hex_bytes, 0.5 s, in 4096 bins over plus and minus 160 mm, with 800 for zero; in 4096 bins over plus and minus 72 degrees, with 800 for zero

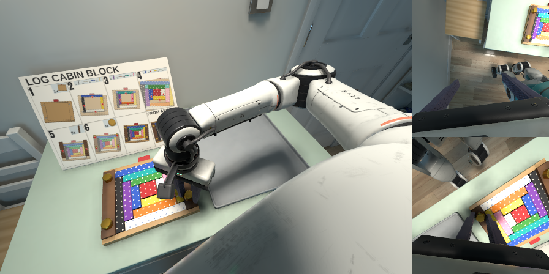R -48 477 214, 0 100 0, -93 0 38, 35. L -439 217 -149, 0 100 0, 82 0 57, 128. Base. Head -34 48. Camera 524, 0 74 67, 100 0 0

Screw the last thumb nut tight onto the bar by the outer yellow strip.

8097F97FB802801172BAF800800800800800800000800800800800800
